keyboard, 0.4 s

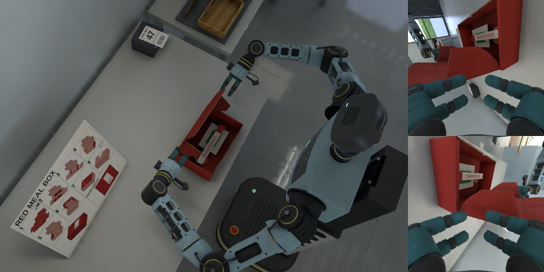R 238 1433 763, -52 50 -70, -15 -85 -50, 25, tips 19 -20 109, 19 21 110, -19 20 109, -19 -20 109. L 61 1404 488, 37 52 77, -44 83 -35, 25, tips 19 20 109, 19 -21 109, -19 -20 109, -19 20 109. Base. Camera 1594, 10 92 37, 99 -11 0

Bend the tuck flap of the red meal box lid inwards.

R> d50 f35 s50 i17 e3 l9 z4 thumb 0 -2 0 index 0 3 0 middle 0 2 0 ring 0 -4 0 L> d32 r69 w3 k7 e12 j25 z4 thumb 0 2 0 index 0 -3 0 middle 0 -2 0 ring 0 2 0
